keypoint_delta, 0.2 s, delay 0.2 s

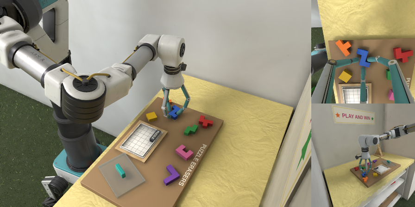R 35 757 802, 0 100 0, 45 0 -89, 30, tips 0 -21 200, 19 11 199, -19 11 199. Camera 800, -3 66 75, 100 4 0

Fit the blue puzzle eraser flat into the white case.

R500502500512499478490499521t500508500i494496500m506497500
